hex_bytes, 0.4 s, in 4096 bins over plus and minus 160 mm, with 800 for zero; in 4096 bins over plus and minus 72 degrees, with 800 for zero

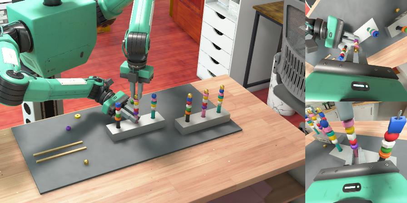R -26 970 1378, 81 31 -50, -53 0 -85, 13. L -24 866 1377, 0 100 2, 94 0 -33, 15. Camera 1035, 2 54 84, 100 -4 0

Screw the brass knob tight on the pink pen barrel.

8008037FE800800800FFF80180D80B8007F99A6E15
